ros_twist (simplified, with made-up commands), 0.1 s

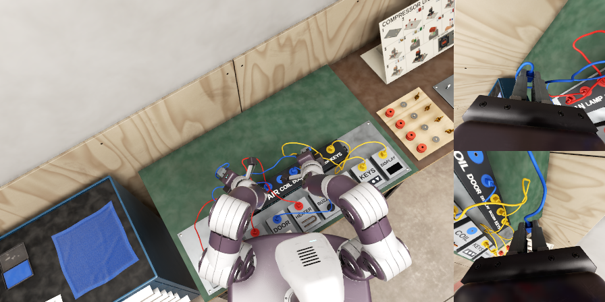R 429 -62 253, 73 1 -68, 59 49 64, 15. L 366 234 267, 60 52 -61, -23 -62 -75, 15. Base. Camera -106 71 1554, 39 11 -91, 0 -99 -12

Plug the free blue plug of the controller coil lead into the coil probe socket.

right_twist: {linear: {x: -0.047, y: -0.189, z: -0.010}, angular: {x: 0.64, y: -0.15, z: -0.33}}
right_gripper: {position: 0.000}
left_twist: {linear: {x: -0.016, y: -0.233, z: 0.007}, angular: {x: -0.59, y: -0.42, z: 0.31}}
left_gripper: {position: 0.000}
cmd_vel: {linear: {x: 0.000, y: 0.000}, angular: {z: 0.00}}
